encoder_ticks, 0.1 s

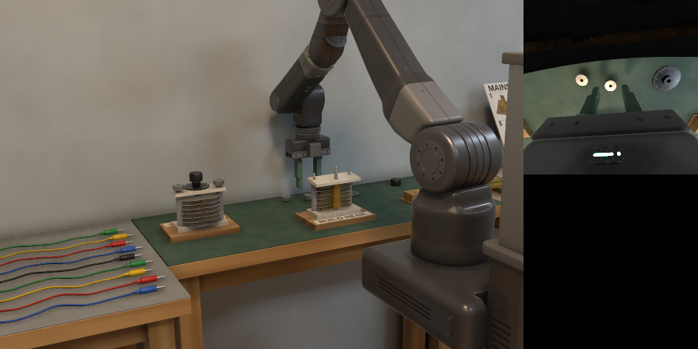R joints -6 54 73 0 54 6, 643 -6 50, 0 0 -100, 0 -100 0, 40. Torso joints 513. Base. Camera -826 749 494, 89 -38 -25, -40 -92 -3
1982,2659,2873,2049,2660,2111,40,513,0,0,2048

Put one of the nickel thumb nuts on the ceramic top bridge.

1981,2658,2876,2049,2657,2110,40,513,0,0,2048
